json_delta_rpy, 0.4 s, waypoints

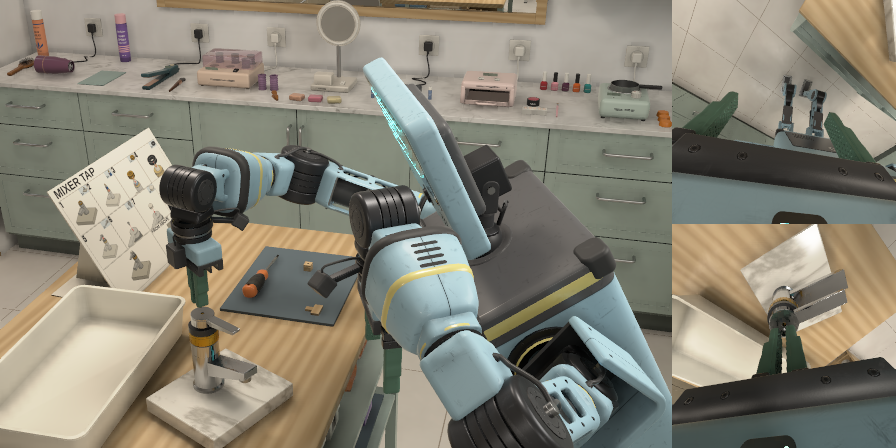R 572 -153 1082, 0 0 -100, -47 88 0, 7. L 324 208 1182, 0 0 -100, 0 -100 0, 110. Base. Camera 516 1082 1825, -13 -89 -45, -99 16 -1

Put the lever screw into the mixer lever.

{"right": {"position": {"x": -2.1, "y": -0.6, "z": -8.9}, "grip": 0.00}, "base": {"forward": 0.1, "left": 0.1, "turn_left": 0.0}}
